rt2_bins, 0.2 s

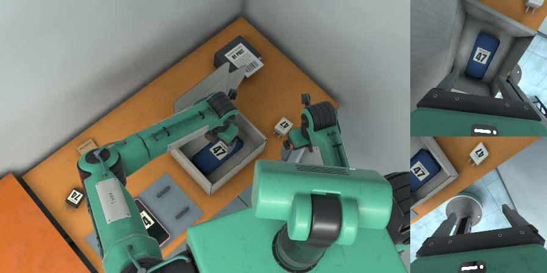R 405 -296 166, 0 0 -100, 0 -100 0, 110. L 528 -72 130, 1 0 -100, -83 -56 -1, 92. Base. Camera -76 240 1629, 38 -17 -91, -34 -94 4

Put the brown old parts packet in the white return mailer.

0 128 128 128 128 128 128 0 115 163 136 127 128 155 43 128 128 128
